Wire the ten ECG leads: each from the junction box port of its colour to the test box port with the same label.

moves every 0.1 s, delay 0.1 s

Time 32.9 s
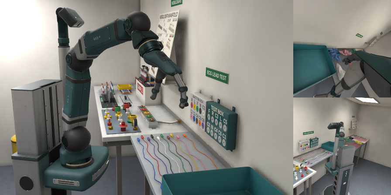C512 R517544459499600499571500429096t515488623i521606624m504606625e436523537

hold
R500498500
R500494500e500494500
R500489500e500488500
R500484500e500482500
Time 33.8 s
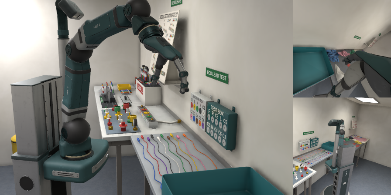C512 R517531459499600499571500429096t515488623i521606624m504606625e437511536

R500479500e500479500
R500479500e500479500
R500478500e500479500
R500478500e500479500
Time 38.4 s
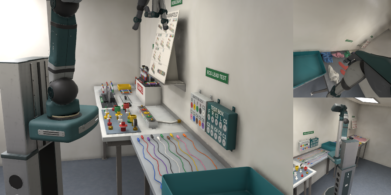C512 R504493459499600499569500428072t515488623i516606624m506543575e425472538

R502506509501499500500t500512501i500489501
R504512519502498500500t500514501i500488501
R506518530502496501500t500513499i500485495
R508523538502494501500t500511493i500486488
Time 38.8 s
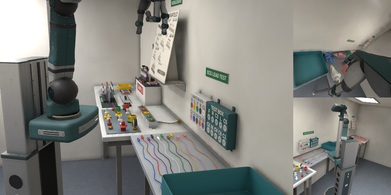C512 R505498466499600501572502430050t515502624i516591624m506543575e422471542

R508526544502493500500t500513485i500487484
R509528546503493500500t501510485i501490488
R509528547503493500500t501511489i501490494
R510528547502492500500t501511495i501490498
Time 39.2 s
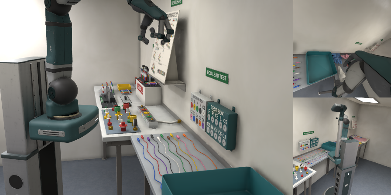C512 R508508483498600504578504437030t516515610i516576608m506543575e416471548

R510528547502491500500t501509498i501495500
R510528548502491500500t501508499i501495500
R510528548502491500500t499497499i500498499m500500499
R509528549502490499500t500502498i501493497m500500497
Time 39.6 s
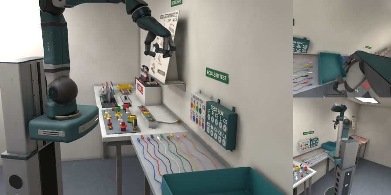C512 R511520502497600506585505448014t517526606i518568608m506543575e409471552

R509528550502490499500t500501500i500498500m500501500
R509527549502490500500m500500501
R509528549502490500500
R509528549502489499500t501506498i501494498m500500498
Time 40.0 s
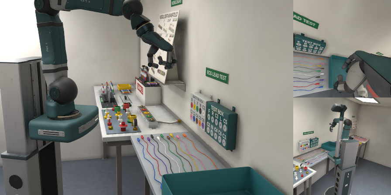C512 R514534524497600508593506463013t517527606i518565607m506543574e403472552

R509528550502489499500t501502500i500500501m500501500
R509528550502489499500t500503499i500497499m500500499
R509528550502489500500t500498501i500503501m500500501
R509528550502489500500i500502501m500500501
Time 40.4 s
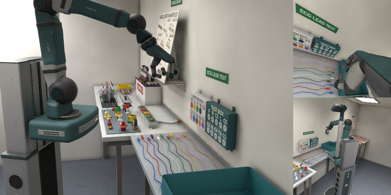C512 R517546543496599509597506479008t518530605i518563607m506543573e405471550

R508528550502490499500
R508528551502490499500
R508528550502490499500
R508528550502490499500
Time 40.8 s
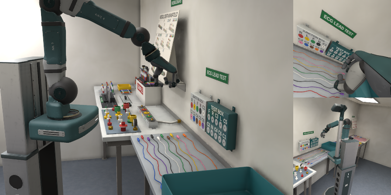C512 R520558563495599510600506494011t518528606i518565608m506544574e413471548

R508528551502490499500
R507528551502491499500
R507528550502491499500
R507528550502491499500
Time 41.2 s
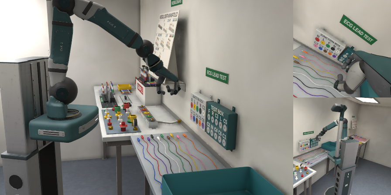C512 R523569580494599512600505506011t518528606i518565608m506544574e421471550

R507528550503492499500
R507529549503493499500
R506528549502493499500
R506528550502493499500
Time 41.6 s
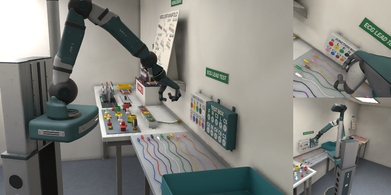C512 R525581600493599514598504518011t518528606i518565608m506544574e435473556

R506528549503493499500
R506529548503494499500
R506527546503494498500
R505525543503495498500
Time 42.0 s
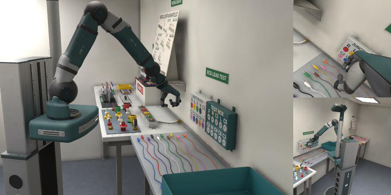C512 R528594622493598516596502529011t518528606i518565608m506544574e450481569

R504519535503496499500
R503514525502498499500
R502507513
R500503505
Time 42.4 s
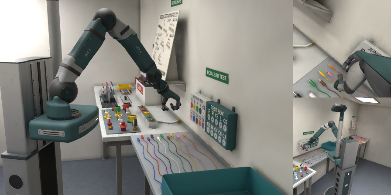C512 R529600632493598518594501533011t518528606i518565608m506544574e455486575

hold
hold
R504508502501501500500
R508517503503503500500
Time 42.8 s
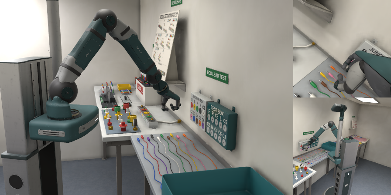C512 R529601633493598519594500533011t518528606i518565608m506544574e456486576

R514527506504505501500
R518533507505506501500
R517540507505506501500
R513544506504505501500
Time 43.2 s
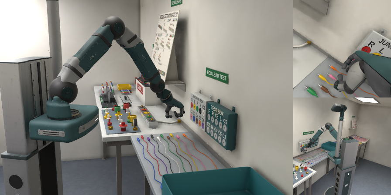C512 R536613636494597525597500525011t518528606i518565608m506544574e463494581

R510543504503504500500
R509539502
R507531501501501500500
R506522500
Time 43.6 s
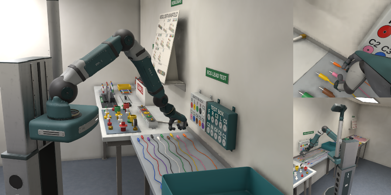C512 R540632638494596528598501521011t518528606i518565608m506544574e475509587

R503511499
R501503499
hold
hold
R501506499500500500500
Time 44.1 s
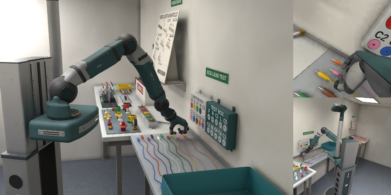C512 R541635638494596528598500521011t518528606i518565608m506544574e476511588

R501511499
R501513499
R501511500
R500509500
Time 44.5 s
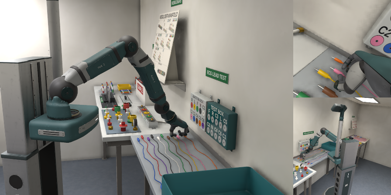C512 R541639638494596528598500520011t518528606i518565608m506544574e478515589

R499507500
R500504500
hold
hold
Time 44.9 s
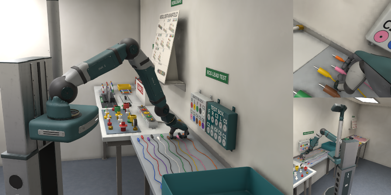C512 R541641638494596528598500521011t518528606i518565608m506544574e479516589

Ri499501500
Rt500503501i500497500
Rt500505500i500495500
hold
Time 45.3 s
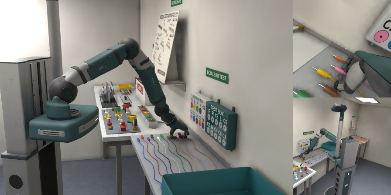C512 R541641638494596528598500521010t518529606i518563608m506544574e479516589

Ri501495500
Rt500502500i501495500
Rt500502500i501495500
Rt500503500i500498500
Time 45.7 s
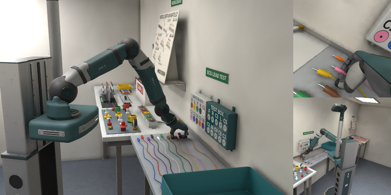C512 R541641638494596528598500520003t518533606i519558608m506544574e479516589

Rt500501499i500498499
Rt500504498i500495498m500500497
Rt500506497i501493496
R499500499i501494497m500500497
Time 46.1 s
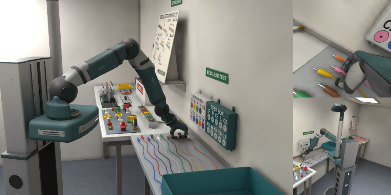C512 R541641638494596528598500521001t518534606i519556607m506544572e479516589

R498493499i501494497m500500497
R497482499501501501500t500505498i501494498m500500497
R493470497502505504500t500503499i501496499m500500497
R488463496504508506500t500502500m500500497
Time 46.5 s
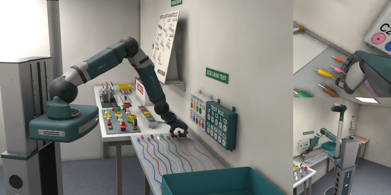C512 R541638638494596529598501520000t518535606i519556608m506544569e477513589

R485463495505510508500t501503499m500500497
R484467495505512509500m500500497
R487472495506513510500t501505498i501495497
R489477495506514510500t500505497i501494496m500501498
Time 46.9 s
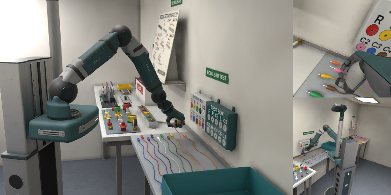C512 R534621636488592538599512504001t518534606i519556609m507544565e468498583

R491481496505514510500t500505498i500495497m500501498
R493484497505514510500t500504498
R494487496505514509500t500502499i500497498
R494488496504514509500m500500501
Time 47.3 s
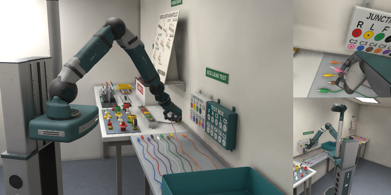C512 R531614634484587547596525487001t518535606i519556608m507545563e464494580

R495490496504514509500m500499502
R495492496504515509500
R496493495504515509500
R496494495504515508500
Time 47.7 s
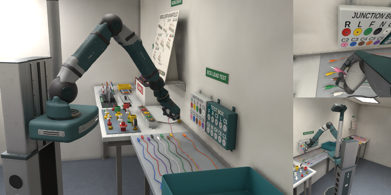C512 R528609633485581557585540466001t518534606i518556608m507544565e460490578

R496495495503515508500
R496496495503515508500
R496497495503515508500
R497498495503515508500
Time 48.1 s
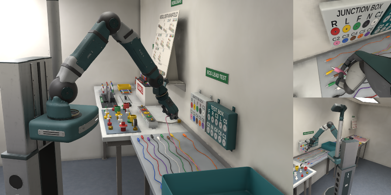C512 R527607631489576564570551451001t518534606i518556608m507544565e459489577

R498499496502515507500
R500499497502515507500
R502498498502516507500
R504498498502516507500
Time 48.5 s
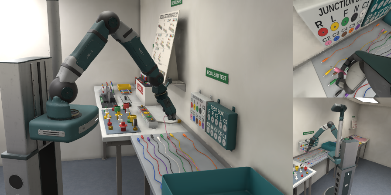C512 R526606630495573568554559440001t518534606i518556608m507544565e458488577

R507498499501516507500
R511499500501516507500
R517501501501515506500
R522504501501514505500t500503499i501495498m500500501
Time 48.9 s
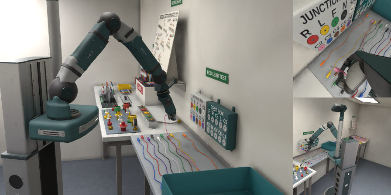C512 R530605630505571570529566431001t518534606i518556608m507544565e461491578

R523508499501511503500m500501500
R520509497500507501500t500504498i501494497m500501499
R512506497500503500500t500505498
R505503498500501500500t500503499i501496498m500500498
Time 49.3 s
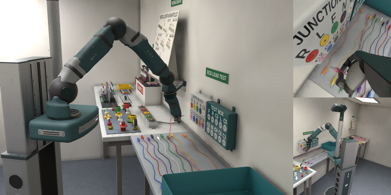C512 R539609629512571569517567428001t517534606i518556608m507545564e467496579

Ri501497498m500499500
R500500500t501502499m500500501
Rm500500502
Rt501505498i501494497
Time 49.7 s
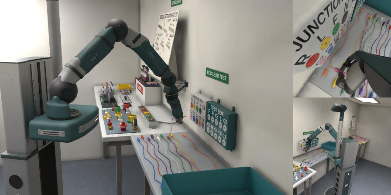C512 R540609629512571569516567428001t517534606i519556608m507544564e467496579

Rt500506497i501493496m500500499
Rt500507497i501492496
hold
hold
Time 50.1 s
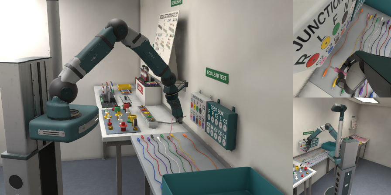C512 R540609629512571569517567428000t517534606i519555608m507545564e467496579

R505499498t501507497m500501499
R510499497
R512500499
R511499502500500500500
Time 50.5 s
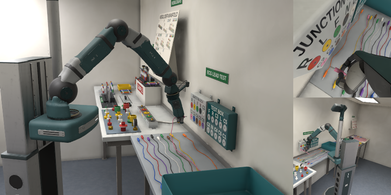C512 R543609629512571569516567428001t517534606i519555608m507545563e469497579

R508499502
R506500501
R506500501
R506500501
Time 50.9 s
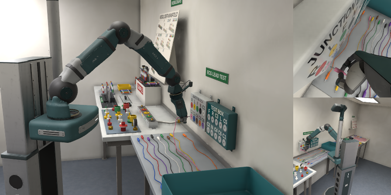C512 R546609630512572569516567427001t517534606i519555608m507545563e470499580

R505499502500503501500
R504499502500505502500
hold
R501499501500501501500
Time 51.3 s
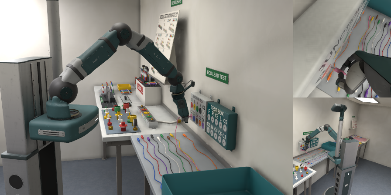C512 R548609630514572568513567427001t517534606i519555608m507545563e471500580

hold
R500500500t501508496
Rt502509495i502491495
R501500501500501500500
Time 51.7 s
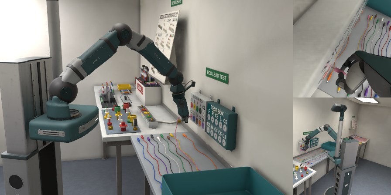C512 R548608630514572568511567427001t517535606i519555608m507545563e471500581

R502499502500503501500t501509496
R504499502500503502500
R506499502t502511494i502489493
R508499503t503513493i502487492
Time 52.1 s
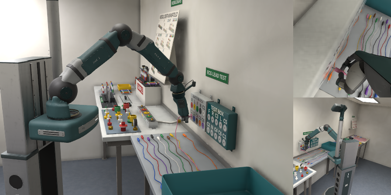C512 R549608631515572567508567426000t517535606i519555608m507545563e472501581

R508500503500500500500t503515492i503486491
R508500502t503516491i503484490
R508500502t504518490i504483489
R508500502
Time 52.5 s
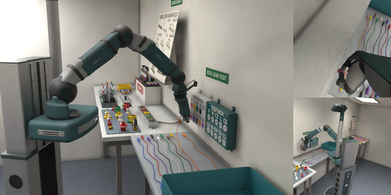C512 R550608632515573567508567426000t516535606i519555608m507545563e473503581

R507500502
R506499502
R508500502
hold
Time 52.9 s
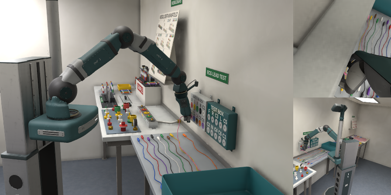C512 R551608632515573567508567426000t515536606i519556608m507545563e474504582

hold
Rt505516490
R504500502t502508496i502491495
R501499500t500499500i500499500
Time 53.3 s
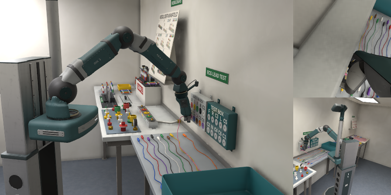C512 R552608632515572567508567426000t515536606i519556608m507545563e474504582

R496493495500499500500t500497500i500502500
R491487491500498499500t500495502i499504500
R482480489500493497500t501492500i499510498m500499503
R477477490499488496500t502496500i499508499m500498507
